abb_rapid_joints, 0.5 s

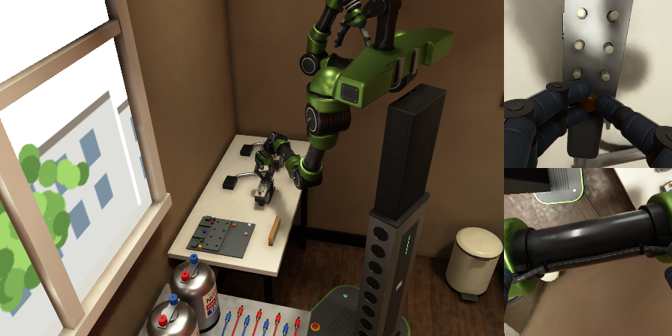R joints -5 79 126 -4 115 2, 276 -197 1626, 0 0 -100, 100 0 0, 126, tips 0 -75 146, 12 74 147, -12 74 147. L joints -27 18 73 -33 -71 -118, 580 25 954, -3 -1 -100, 87 49 -3, 3, tips 0 14 145, 12 -6 146, -12 -6 146. Torso joints 815. Base. Camera -663 1274 2261, 60 -56 -58, -71 -70 -5
T_ROB_R: MoveAbsJ [-5.2,79.3,126.2,-3.7,114.5,2.5], vmax, fine, tool0;
T_ROB_R: g_MoveTo 126.1;
T_ROB_R: Set_thumb [0.0,-74.8,145.6];
T_ROB_R: Set_index [11.5,73.6,146.7];
T_ROB_R: Set_middle [-11.5,73.6,146.7];
T_ROB_L: MoveAbsJ [-27.4,18.1,72.9,-33.4,-70.8,-117.9], vmax, fine, tool0;
T_ROB_L: g_MoveTo 3.4;
T_ROB_L: Set_thumb [0.0,14.4,144.8];
T_ROB_L: Set_index [11.5,-5.7,145.6];
T_ROB_L: Set_middle [-11.5,-6.3,146.2];
Set_torso [815.2];
Set_base [0.0,0.0,0.0];

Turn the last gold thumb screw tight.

T_ROB_R: MoveAbsJ [-5.2,79.2,126.2,-3.7,114.6,2.5], vmax, fine, tool0;
T_ROB_L: MoveAbsJ [-28.3,22.8,66.5,-38.1,-84.6,-95.8], vmax, fine, tool0;
T_ROB_L: g_MoveTo 10.3;
T_ROB_L: Set_thumb [0.0,18.6,145.0];
T_ROB_L: Set_index [11.5,-9.3,145.9];
T_ROB_L: Set_middle [-11.5,-9.9,146.2];
Set_base [0.1,0.2,0.0];
